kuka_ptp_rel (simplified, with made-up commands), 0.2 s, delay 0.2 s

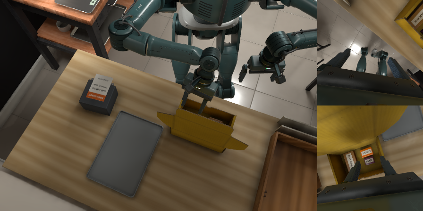R joints 102 30 -94 103 -104 95 -79, 505 -131 135, 37 -21 -91, -49 -87 0, 57. L joints 99 37 -84 111 101 -98 75, 399 119 146, 0 0 -100, 0 -100 0, 110. Torso joints 347. Base. Camera 895 -242 1014, -41 -1 -91, 1 100 -2

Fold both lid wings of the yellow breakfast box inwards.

R: PTP_REL {A1 0.02, A2 -0.10, A3 0.00, A4 -0.04, A5 0.01, A6 0.05, A7 0.04}
L: PTP_REL {A1 -0.02, A2 0.11, A3 0.02, A4 0.06, A5 0.00, A6 0.02, A7 -0.05}
SET_base({forward 10.7, left 30.1, turn_left -4.73})
